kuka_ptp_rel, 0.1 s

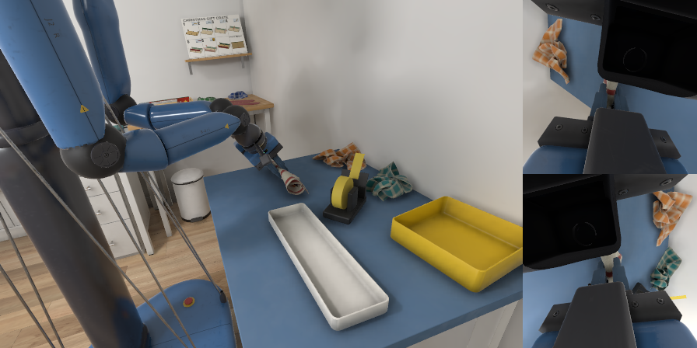R joints -34 -3 95 -9 -58 -63, 479 16 63, 54 20 -82, 82 10 57, 15. L joints -19 -12 104 -8 -57 -64, 468 108 63, 57 -7 -82, -82 -9 -57, 15. Torso joints 753. Base. Camera 275 -688 397, 18 89 -42, 97 -24 -10

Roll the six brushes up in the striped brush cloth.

R: PTP_REL {A1 -0.92, A2 -1.13, A3 -0.79, A4 -2.84, A5 3.80, A6 2.48}
R: GRIP(8.0)
L: PTP_REL {A1 -0.92, A2 -1.16, A3 -1.02, A4 -2.82, A5 4.21, A6 2.60}
L: GRIP(7.9)
